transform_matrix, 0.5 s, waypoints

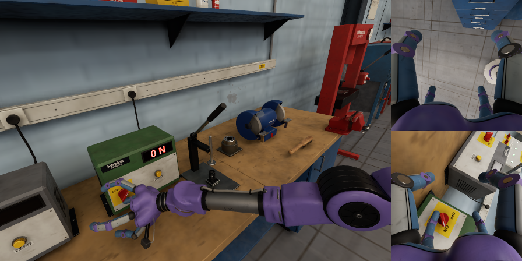R 1000 -72 109, 90 37 -24, 34 -23 91, 139, tips 0 -80 179, 79 0 179, 0 79 179, -80 -6 179. L 466 413 379, 39 14 -91, 46 -89 6, 195, tips 0 110 179, 110 0 179, 0 -110 179, -110 0 179. Camera 507 169 589, 46 -79 -41, -88 -47 -8
right matrix: -0.288 0.337 0.896 1.000 0.900 -0.226 0.374 -0.072 0.328 0.914 -0.238 0.109; gripper: 0.139; thumb: 0.000 -0.080 0.179; index: 0.079 0.000 0.179; middle: 0.000 0.079 0.179; ring: -0.080 -0.006 0.179
left matrix: 0.796 0.460 0.393 0.466 0.441 -0.886 0.144 0.413 0.414 0.059 -0.908 0.379; gripper: 0.195; thumb: 0.000 0.110 0.179; index: 0.110 0.000 0.179; middle: 0.000 -0.110 0.179; ring: -0.110 0.000 0.179

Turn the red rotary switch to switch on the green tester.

right matrix: -0.295 0.340 0.893 0.986 0.897 -0.223 0.382 -0.072 0.329 0.914 -0.239 0.115; gripper: 0.140; index: 0.080 0.000 0.179; middle: 0.000 0.080 0.179; ring: -0.074 0.001 0.179
left matrix: 0.796 0.460 0.393 0.466 0.441 -0.886 0.144 0.414 0.414 0.059 -0.908 0.379
